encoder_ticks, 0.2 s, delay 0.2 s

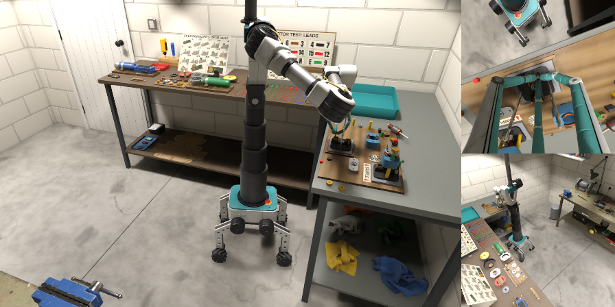R joints 60 43 -86 131 63 -92 62, 403 -95 921, 0 0 -100, 91 41 0, 9, tips 0 -11 198, 10 5 199, -9 5 198. Torso joints 478. Base. Camera 22 -1445 1658, -9 83 -54, 100 9 -2
2733,2537,1070,3536,2760,1004,2757,9,0,-11,198,10,5,199,-9,5,198,478,0,0,2048

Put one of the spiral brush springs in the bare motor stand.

2726,2534,1064,3528,2748,1010,2755,0,0,-4,196,-3,-2,193,3,1,194,478,0,0,2048
